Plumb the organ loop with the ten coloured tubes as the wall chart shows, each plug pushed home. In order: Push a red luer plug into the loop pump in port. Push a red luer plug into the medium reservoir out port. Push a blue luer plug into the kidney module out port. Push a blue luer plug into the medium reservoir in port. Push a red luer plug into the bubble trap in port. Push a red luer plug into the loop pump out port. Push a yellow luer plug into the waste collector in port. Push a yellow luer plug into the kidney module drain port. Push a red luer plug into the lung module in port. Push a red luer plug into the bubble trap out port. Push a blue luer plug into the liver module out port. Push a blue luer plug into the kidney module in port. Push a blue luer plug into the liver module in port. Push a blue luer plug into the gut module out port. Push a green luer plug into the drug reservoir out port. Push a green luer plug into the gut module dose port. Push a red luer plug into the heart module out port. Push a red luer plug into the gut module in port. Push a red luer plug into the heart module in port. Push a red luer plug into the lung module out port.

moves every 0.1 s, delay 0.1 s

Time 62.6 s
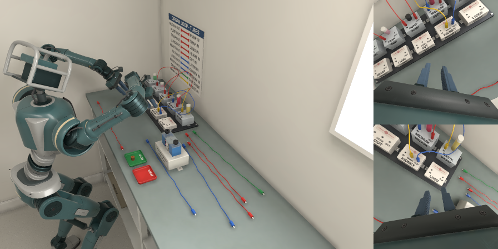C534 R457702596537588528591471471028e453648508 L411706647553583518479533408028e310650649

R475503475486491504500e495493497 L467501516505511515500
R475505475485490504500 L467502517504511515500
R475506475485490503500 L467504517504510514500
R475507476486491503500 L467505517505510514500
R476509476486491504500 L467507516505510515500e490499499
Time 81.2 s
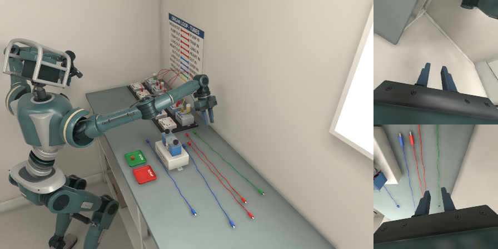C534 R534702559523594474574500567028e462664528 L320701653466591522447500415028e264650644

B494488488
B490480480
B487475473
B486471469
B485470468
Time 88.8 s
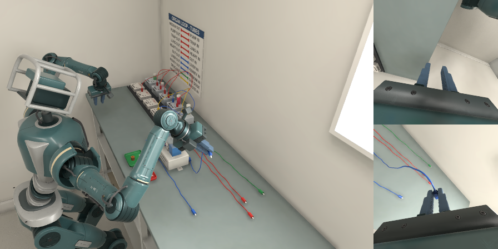C534 R524660455569569520572434480013e456678403 L383702604475591532421500438028e328650615

R475461527515502496500
R474463529515503496500
R473465533515503497500
R473469537516503498500
R473473539516502499500
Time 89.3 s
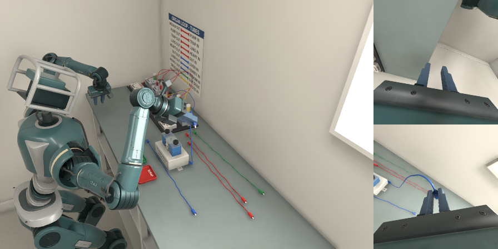C534 R510638470576555535565437457013e457668407 L383701604475591532421500438028e328650615

R474477541515503500500
R474480542515504500500
R474482544516504501500
R474484545516504502500
R475487546516504503500
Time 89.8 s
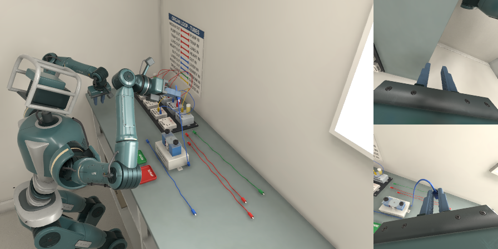C534 R495626492578544544562453437013e459655416 L383701604475591532421500438028e328650615

R476490546516505504500
R477492543515505504500
R479493540513505504500e496477527
R482495536512505505500e494479526
R485496532511505505500e494482525
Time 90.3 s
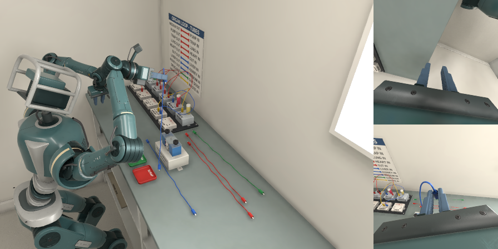C534 R481620516580537548558477422013e458642431 L383701604475591532421500438028e328650615

R487496528509504504500
R488497524507503504500
R490498520506503504500
R492499516505503503500
R494499512504502502500
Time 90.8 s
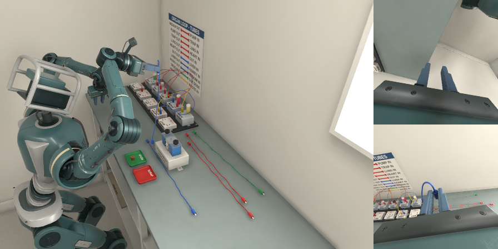C534 R474618531580536548553495415013e455634444 L383701604475591532421500438028e328650615

R496499508503501501500
R498499504
hold
hold
hold
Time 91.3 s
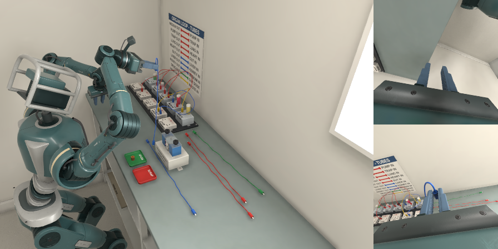C534 R472618535580536547551500414013e454633448 L383701604475591532421500438028e328650615

hold
hold
hold
B500502499
B501506498
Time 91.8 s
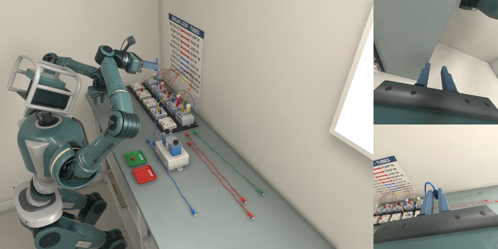C534 R472618535580536548551500414013e454633448 L383701604475591532421500438028e328650615

B501511496
B501516494
B502520491
B503524490
B503527489
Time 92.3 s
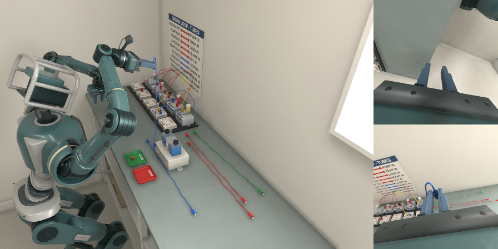C534 R469618538581536546549500413013e450633451 L381701609476591533420500440028e326650621

B503531487
B503533486
B503535485
B504536485
B504536485
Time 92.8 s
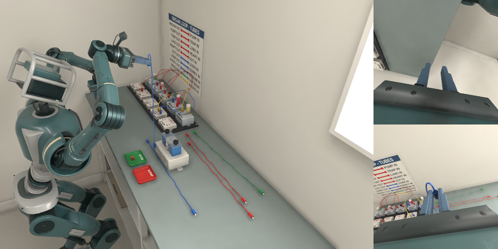C534 R462618548584536542545500411013e439633462 L378701623477591534417500444028e324650637

B504536485
B504535485
B503534486
B503532487
B503530488
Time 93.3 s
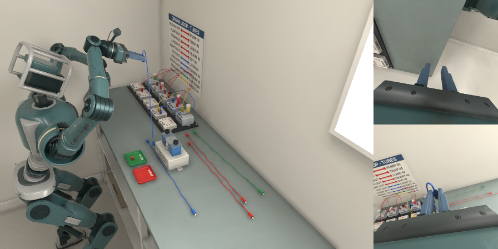C534 R455618559586536537540500408013e426633474 L376702639479591535414500449028e322650656

B503526489
B502523490
B502519492
B501514494
B501509496
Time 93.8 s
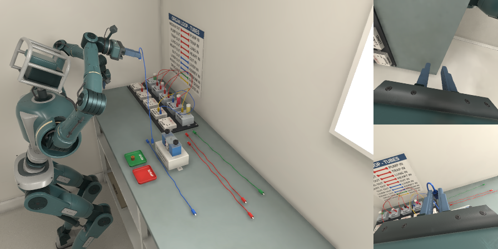C534 R450618567587536533536500407013e418633484 L374701650481591536412500452028e321650670

B500505498
hold
hold
hold
hold
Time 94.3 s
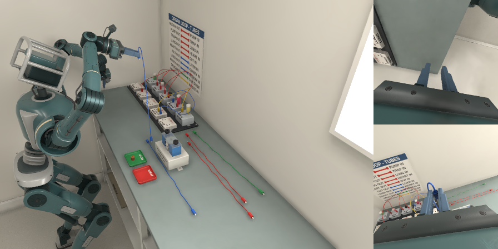C534 R449618568588536533535500406013e417633485 L374701652481591536412500453028e321650672

hold
hold
hold
hold
hold
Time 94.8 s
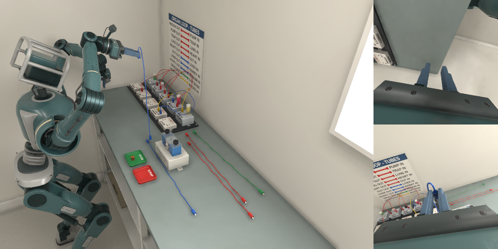C534 R450618568587536533535500406013e417633485 L374701652481591536412500453028e321650672

hold
hold
hold
hold
hold
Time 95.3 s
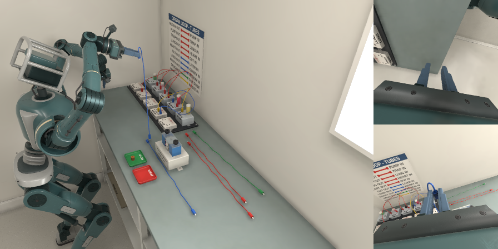C534 R449618568587536533535500406013e417633485 L374701652481591536412500453028e321650672

hold
hold
hold
hold
hold
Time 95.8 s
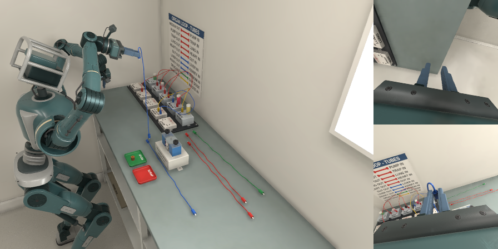C534 R449618568587536533535500406013e417633485 L374701652481591536412500453028e321650672

hold
hold
hold
hold
hold
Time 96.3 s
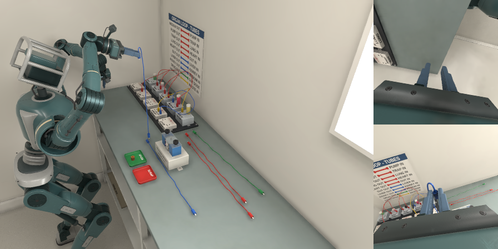C534 R449618568587536533535500406013e417633485 L374701652481591536412500453028e321650672

hold
hold
hold
Re505503503
Re511508507
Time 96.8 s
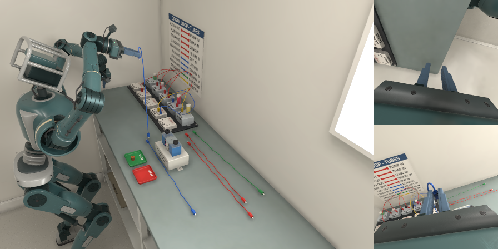C534 R449618568587536533535500406013e417633485 L374701652481591536412500453028e321650672

Re514510510
Re515511511
R499500501e513509511
R496500505500499500500
R492499510500497500500
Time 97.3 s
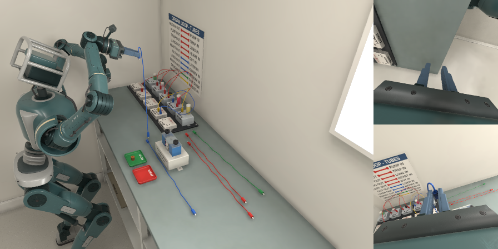C534 R449618568587536533535500406013e424638490 L374701652481591536412500453028e321650672

R487498516500496500500
R483498521500494500500e494492511
R478498527500493500500
R474497531500492500500
R470496538500490501500
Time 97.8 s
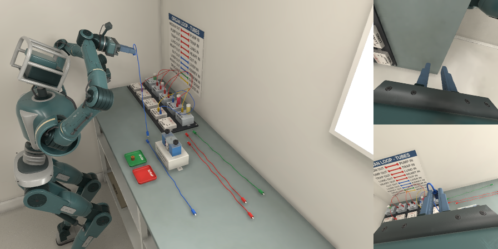C534 R441617578584536540543500410013e422635496 L374702652481591536412500453028e321650672

R467496542500490501500
R464496543500491500500
R463497544500491500500
R464497543500492500500
R465497543500493500500
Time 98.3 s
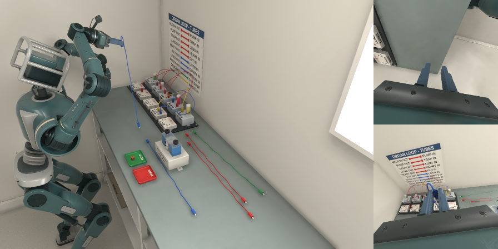C534 R423615601575537554558500419013e415629513 L374701652481591536412500453028e321650672

R465497543500494500500
R465499542500494500500
R465500542501495500500
R465503541501496501500
R466510540500497501500
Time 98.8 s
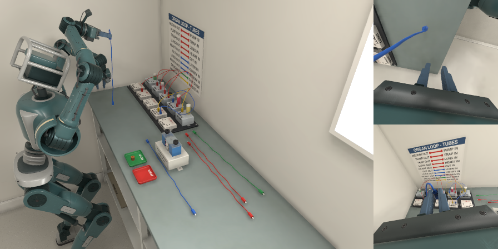C534 R403614624569538562567500426013e402627533 L374701652481591536412500453028e321650672

R471518535500497500500e481510532
R487532517e507514518
R504543497500499500500e528512498
R517543481
R523539472499500501500
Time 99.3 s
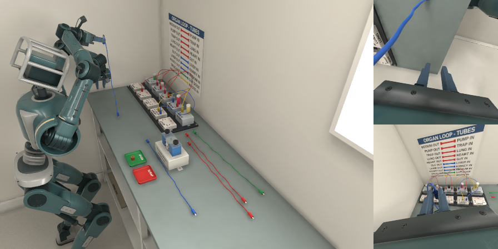C534 R393628637566538565570500428013e400631544 L374702652481591536412500453028e321650672

R527536468499502501500
R528533466499503501500
R529531465499503501500
R530529464499504501500 L502500499
R531528464499505501500 L511502491
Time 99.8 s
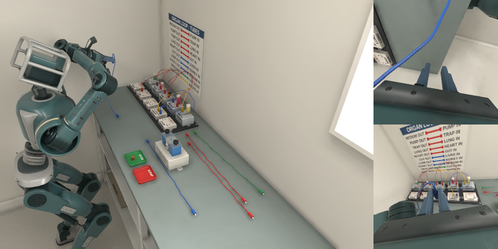C534 R407647619568539563568501426013e420638529 L374701652481591536412500453028e321650672

R531527464499506501500 L521505482500499500500
R532526462499506501500 L529507475499499500500
R532525462499507500500 L533508473499499499500
R531525462499508500500 L535508472499499499500e540491479
R532525462499509501500 L535508472499498499500
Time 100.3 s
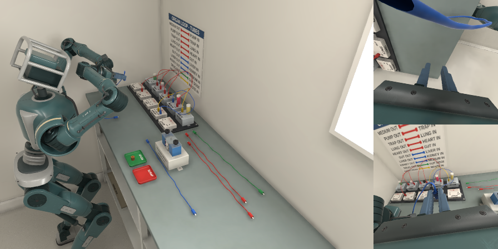C534 R425662599574540555559501420013e432647511 L386704642481592535412500452028e336646667

R533524461500509501500e509518464 L535508472
R532523461500510500500e506516463 L534508472499499499500
R532523461499511500500 L534508472499499499500
R532523461499511501500 L534508472499499499500
R533523460500512501500 L535508472499499499500
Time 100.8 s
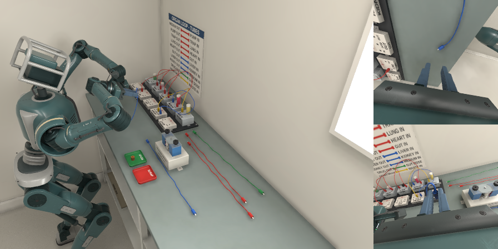C534 R443675578582541540544501410013e437657492 L405708627481592533414500450028e357645653

R533522459500513500500 L535508472499499499500
R532522459500514500500e496517470 L534508472499499499500e529509468
R531521461500514501500 L533508473499499499500
R524516469500511501500 L526506478
R517512479499508500500 L518504485
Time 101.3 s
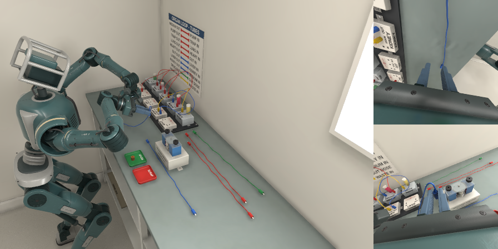C534 R461688556589542519521501402013e436668474 L424713611481593531415500447028e375650637

R508506490499505500500 L509502494
R502501497500502500500 L502501499
hold
hold
R500500500 L500499500500499500500
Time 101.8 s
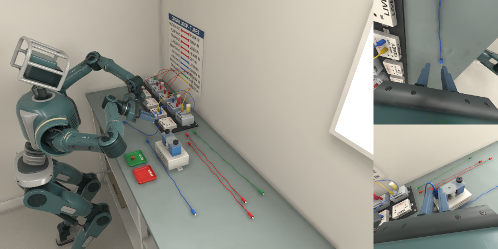C534 R466691550590542512513501401013e436671471 L429714607481593531415500447028e378653632

hold
L500500500
hold
hold
hold
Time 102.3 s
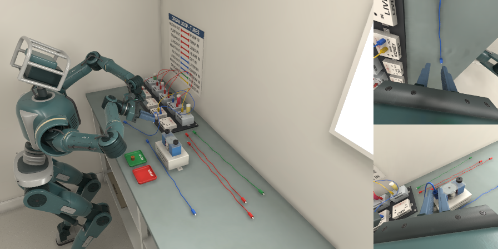C534 R466691550590542512513501401013e436671471 L429714607481593531415500447028e378653632

hold
hold
hold
hold
hold
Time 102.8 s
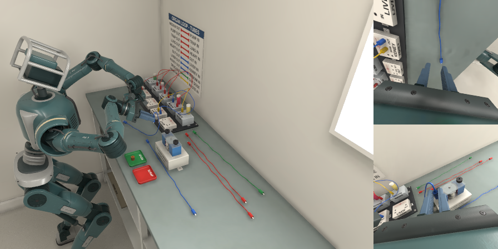C534 R466691550590542512513501401013e436671471 L429714607481593531415500447028e378653632

hold
hold
hold
hold
hold
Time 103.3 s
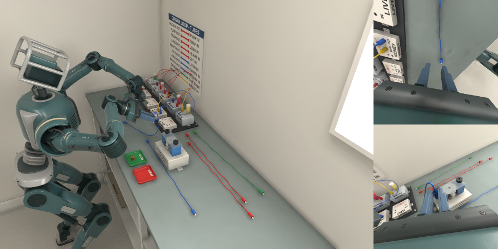C534 R466691550590542512513501401013e436671471 L429714607481593531415500447028e378653632

hold
L493504505500496500500
L485509510500492500500
L479514515500489500500
L476518517500486500500
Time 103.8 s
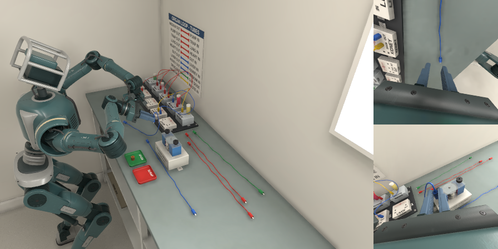C534 R466691550590542512513501401013e436671471 L426716609479593530419500442028e377653635

L476522517500485500500
L479525514500486500500
L487523508500491500500e496505510
L495518503500495500500e501504503
L499510500
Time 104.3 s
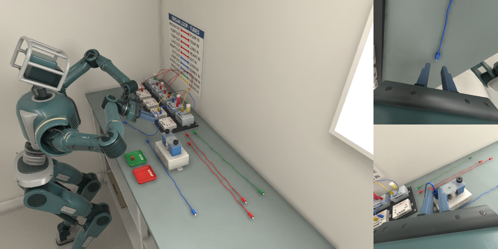C534 R466691550590542512513501401013e436671471 L415728617473593524435501424028e372655646

hold
hold
hold
hold
L500510500
L499521500
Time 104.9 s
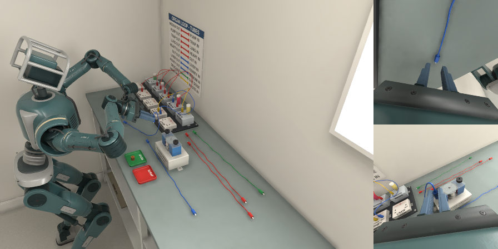C534 R466691550590542512513501401013e436671471 L415730617473593524436501423028e372656646

L499523500
L500518500
L500515500
L500512500
L500507500
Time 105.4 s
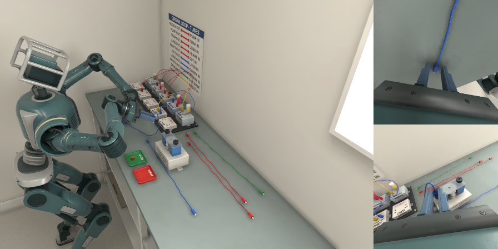C534 R466691550590542512513501401013e436671471 L414740617473593524436501423028e375661647

hold
hold
L500503500500501500472
hold
L500503500500500500500
hold
